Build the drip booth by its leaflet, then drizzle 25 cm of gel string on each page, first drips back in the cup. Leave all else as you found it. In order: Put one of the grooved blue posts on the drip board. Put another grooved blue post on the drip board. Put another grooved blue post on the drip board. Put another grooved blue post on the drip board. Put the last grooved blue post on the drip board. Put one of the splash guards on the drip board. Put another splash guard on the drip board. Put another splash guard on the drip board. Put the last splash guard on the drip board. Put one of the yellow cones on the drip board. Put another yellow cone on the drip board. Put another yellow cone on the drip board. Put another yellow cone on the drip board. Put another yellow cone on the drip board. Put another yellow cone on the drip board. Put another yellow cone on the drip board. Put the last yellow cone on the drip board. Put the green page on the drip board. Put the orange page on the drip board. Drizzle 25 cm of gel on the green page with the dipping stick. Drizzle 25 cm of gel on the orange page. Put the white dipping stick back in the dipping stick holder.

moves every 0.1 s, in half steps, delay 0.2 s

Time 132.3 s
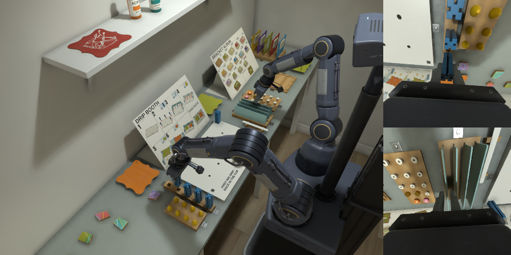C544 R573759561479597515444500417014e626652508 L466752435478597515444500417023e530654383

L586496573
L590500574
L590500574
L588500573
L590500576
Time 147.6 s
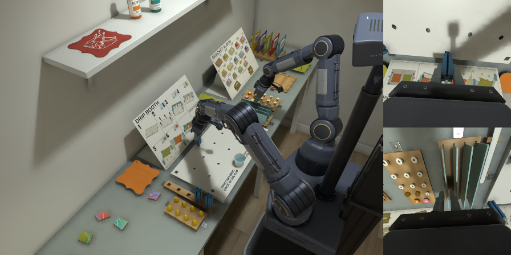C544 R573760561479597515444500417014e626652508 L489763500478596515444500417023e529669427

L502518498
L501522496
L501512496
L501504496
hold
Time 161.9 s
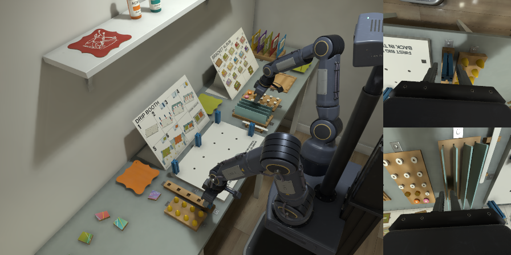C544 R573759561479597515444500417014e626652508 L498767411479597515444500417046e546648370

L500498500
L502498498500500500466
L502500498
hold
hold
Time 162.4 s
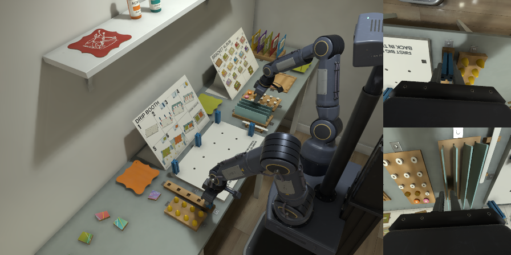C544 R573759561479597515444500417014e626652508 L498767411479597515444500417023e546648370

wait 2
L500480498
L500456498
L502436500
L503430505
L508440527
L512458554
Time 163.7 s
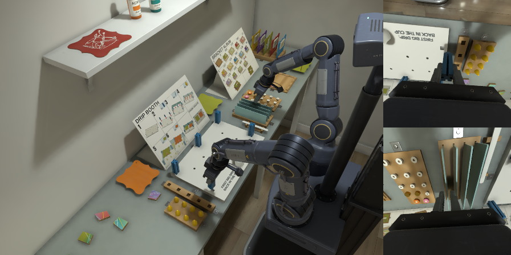C544 R573760561479597515444500417014e626652508 L502751428479597514444500417023e550647368

L503512505
L500510498
L500506498
L500502498
hold
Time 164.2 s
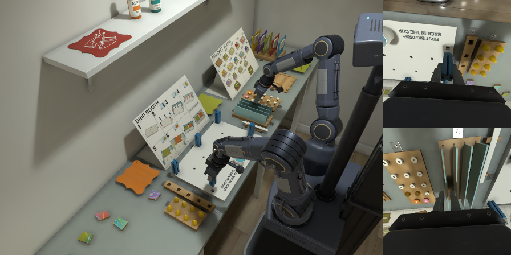C544 R573759561479597515444500417014e626652508 L502754431479597515444500417023e548647371

L502500498
hold
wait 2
L500528498
L500554498500498502500
L502550498
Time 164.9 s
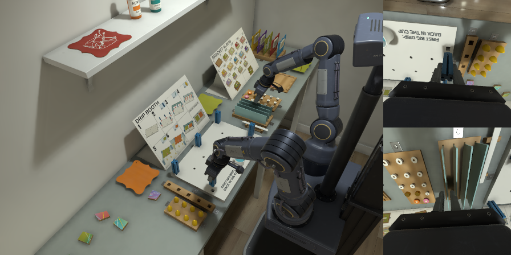C544 R573759561479597515444500417014e626652508 L503755431479597515444500417023e546648372

L502524498
L502510498
L502512498
L502518498
L502522498
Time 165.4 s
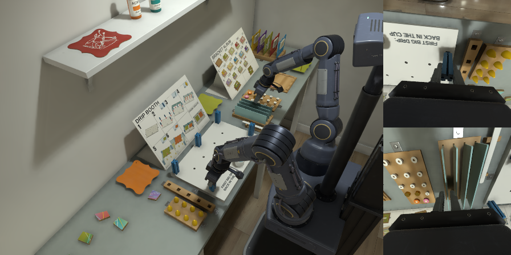C544 R573759561479597515444500417014e626652508 L503764431478596514444500417023e542649378

L502514498
hold
hold
R502502500
R502510500
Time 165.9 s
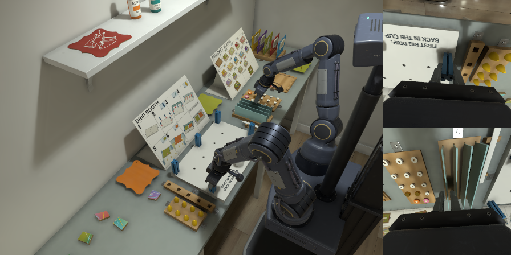C544 R573759561479597515444500417014e626652508 L503767431478596514444499417023e540649380

R502520500
R500528498
R500530498
R502526498
R502514498
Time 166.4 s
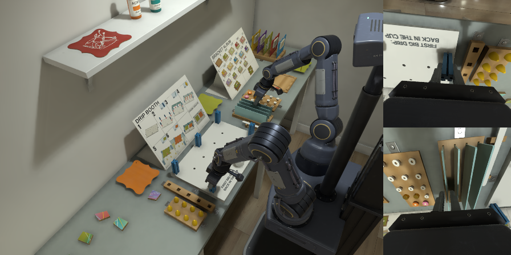C544 R573765561479597515444500417014e623654511 L503767431478596514444499417023e541649380

hold
hold
R500498498500500502486
hold
R502498500500500500500
hold
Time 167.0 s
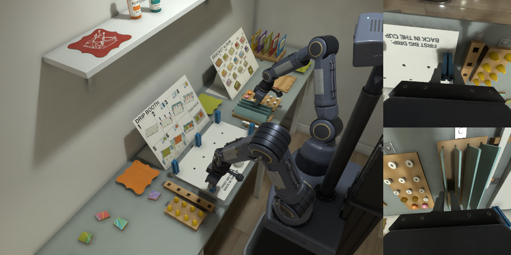C544 R573767561478596514444500417014e623655512 L503767431478596514444499417023e541649380

hold
hold
hold
hold
R500474498 L502502498500500498523
R500446498
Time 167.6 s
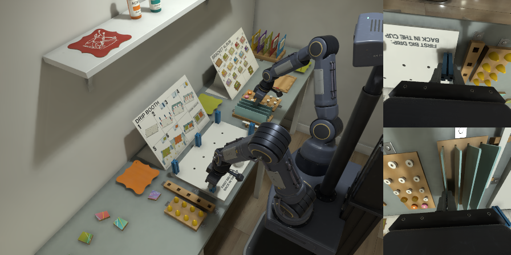C544 R573767561478597514444500417002e623655512 L503767431478596514444499417023e540649380

R500416498
R500398498
R497388493
R488394484 L500500498
R468424455
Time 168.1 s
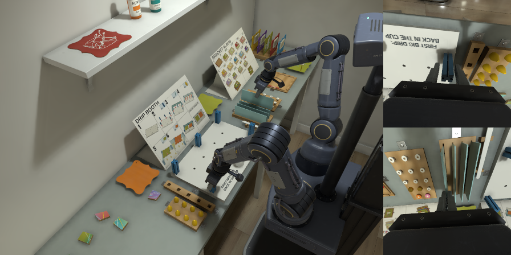C544 R573746561478597515444500417002e632650503 L503767431478597514444500417046e540649380

R446460428
R434488412
R431496407 L500494498
R431500405 L500474498
R433498405 L500450498500500502488
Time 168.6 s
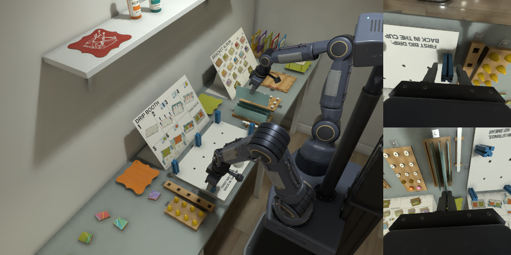C544 R559735544479597515444500417002e634648498 L503767430479597514445500417046e540649380

R433498407 L491428495500500500500
R433498407 L476420486498500498500
R430498409 L445448472495500491500
R429498407 L417482458492500487500
R429500407 L400504451490500486500
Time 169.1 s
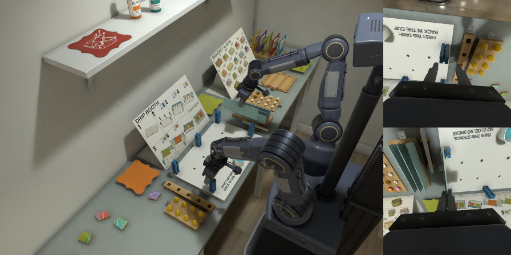C544 R541735520479597515444500417002e624647497 L497752428480597513445500417034e547648371

R433500407 L398506449490500486500
R435498408 L401504447490500486500
R433498407 L400506449492500487500
R432498409 L412514455492500487500
R433498407 L423522459490500488500
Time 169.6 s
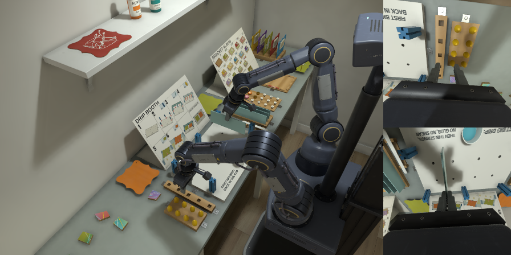C544 R522735496479597515444500417002e607649492 L470753415494600505444500417034e532654378

R431498405 L444532470493500493500
R432498409 L466540483
R432498409 L483544491
R434498412 L494540497e478520501
R433498407 L500530500
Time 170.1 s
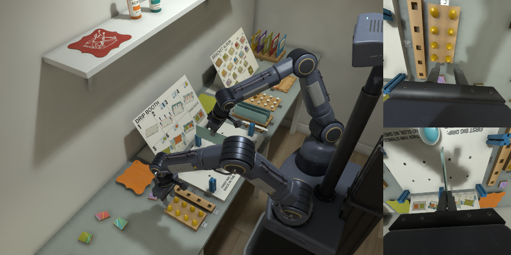C544 R504735472479597515444500417002e589654481 L457762408500600500444500417034e519662382

R433498407 L502518500
R434498410 L504508503
R439500418 L504504501
R456504441 L504502501
R473510462
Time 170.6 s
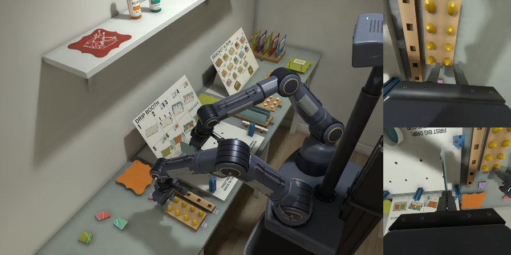C544 R486735449479597515444500417002e572665466 L456767408499600500444500417034e517664382

R488512482
R499512494
R502508500 L502498500
R504506503
R504504503
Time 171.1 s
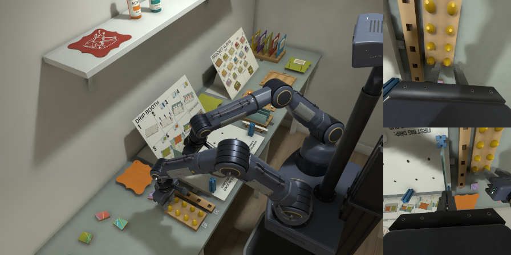C544 R482738444478597515444500417002e568670462 L457768408499600500444500417034e516664382

hold
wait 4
R504498501 L504496503
hold
R504498503
hold
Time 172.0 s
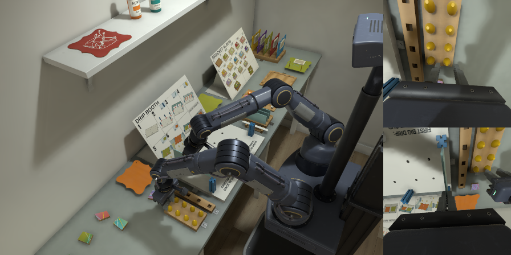C544 R482739444478597515444500417002e568670462 L457767408499600500444500417034e517664382

hold
R504510501
R506520501
R506520503
R502512502
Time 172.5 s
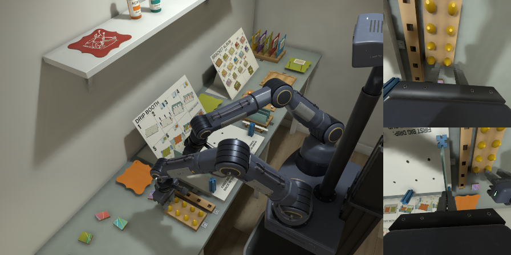C544 R482741444478597515444500417002e568670462 L457767408499600500444500417034e517664382

R502510500
R502512500
R504516501
R504524501
R504534501
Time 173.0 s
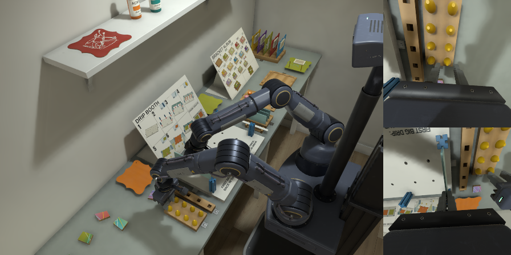C544 R482745444478597515444500417002e567671462 L457767408499600500444500417034e517664382

R502540500
R502544500
R502546500
R504546501
R504542503
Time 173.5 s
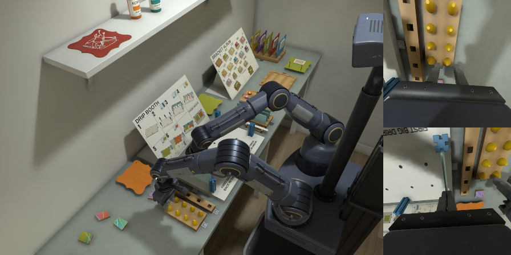C544 R482756444478597515444500417002e564673461 L457767408499600500444500417034e517664382

R504532503
R502520500
R502506500
hold
hold
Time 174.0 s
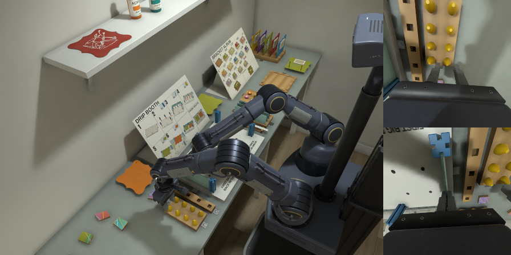C544 R482763444478597515444500417002e563676461 L457767408499600500444500417034e517664382

R504502501500500500514
hold
hold
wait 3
R502484500
R502460500
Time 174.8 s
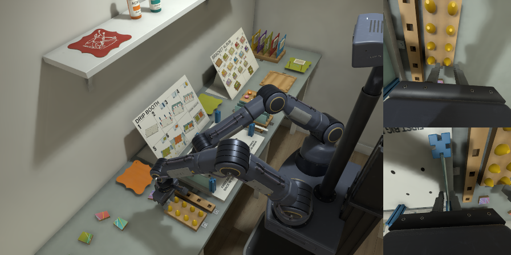C544 R482764444479597515444500417016e563676461 L457767408499600500444500417034e517664382

R511442510
R526438530500500500497
R546452557
R561476580
R572496591
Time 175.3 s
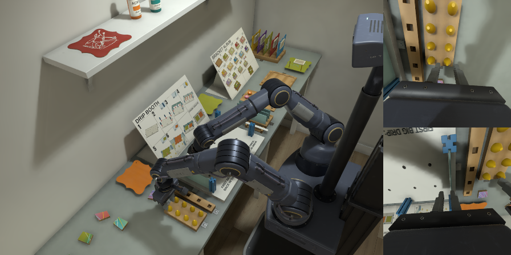C544 R487752450478596515444500417016e569668465 L457767408500600500444500417034e517664382

R572502591
R574502591
R572502589
R572502591
R572502591
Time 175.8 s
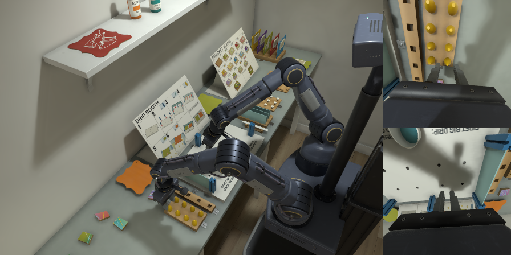C544 R505752474478596515444500417013e584656480 L457767408500600500444500417034e516664382

R575502594
R574502591
R572502591
R572502591
R572502591
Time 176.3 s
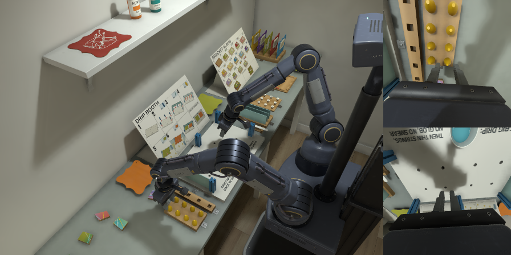C544 R524753497478597514444500417013e601651492 L457767408500600500444500417034e516664382

R572502591
R572502591
R573502593
R573502593
R572502591
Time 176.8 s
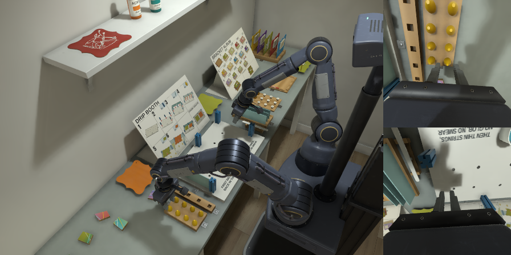C544 R542754521478597514444500417013e616650500 L457767408500600500444500417034e516664382

R572502591
R572502589
R570502589
R568502587
R556506571
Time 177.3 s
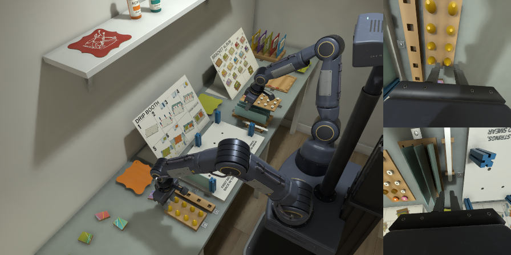C544 R561755545478597514444500417013e627650504 L457767409499600500444500417034e516664382

R540512548
R521516525
R509518509
R504512501
R502508498
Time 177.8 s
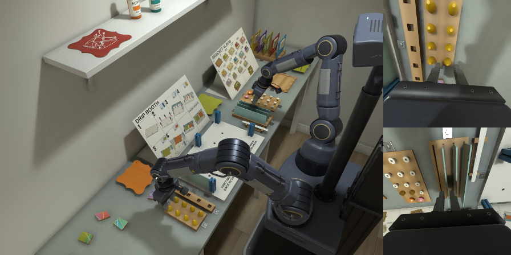C544 R569758556478597514444500417013e628652508 L457767409499600500444500417034e516664382

R500504498
R500502498
hold
hold
hold
hold
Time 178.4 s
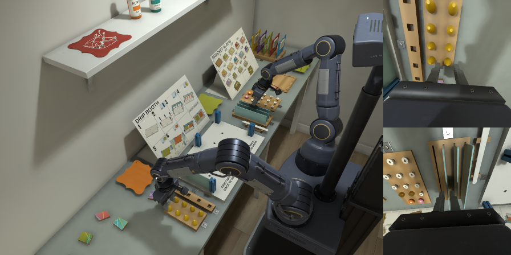C544 R569760556479597515444500417013e627652508 L457767409499600500444500417034e516664382

hold
R500500498
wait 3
R502502498
R503506496
R503518496
R502528498
R500532500
R502526498
